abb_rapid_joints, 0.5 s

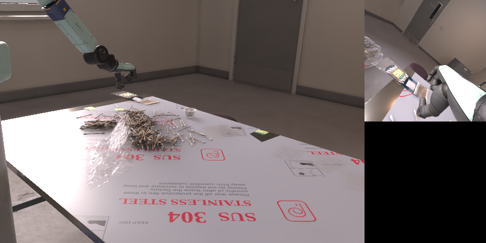R joints -43 91 -30 59 36 -19 10, 727 304 536, 38 4 -93, 92 12 38, 29, tips 16 16 107, 16 77 108, 6 43 74, -9 40 66, -21 39 59. Camera -220 -987 893, 67 67 -31, 71 -70 3
MoveAbsJ [-43.1,91.3,-30.2,59.4,36.0,-18.8,10.4], vmax, fine, tool0;
g_MoveTo 28.6;
Set_thumb [15.5,16.5,107.0];
Set_index [16.0,77.0,107.9];
Set_middle [6.4,43.3,74.0];
Set_ring [-9.4,40.4,65.7];
Set_little [-21.4,39.3,59.3];

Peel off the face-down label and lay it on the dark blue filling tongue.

Stop;
